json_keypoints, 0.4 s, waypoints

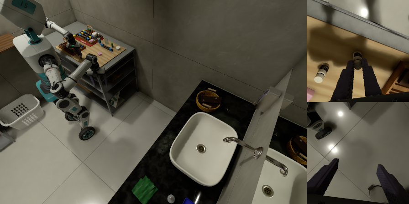R 278 -470 1033, 0 0 -100, 74 -67 0, 87. L 395 211 890, 13 11 -98, -65 76 0, 18. Base. Camera -34 -1420 2007, 42 43 -80, 73 -68 1
{"right": {"points": [278.0, -470.7, 1153.1, 238.5, -434.4, 1033.3, 317.2, -506.1, 1032.9]}, "left": {"points": [378.6, 197.2, 1008.2, 382.4, 225.1, 890.0, 407.0, 196.1, 890.1]}, "base": [0.0, 0.0, 0.000]}

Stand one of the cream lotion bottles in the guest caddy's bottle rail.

{"left": {"points": [379.0, 199.9, 1066.3, 382.5, 227.7, 948.2, 406.2, 200.3, 948.0]}}
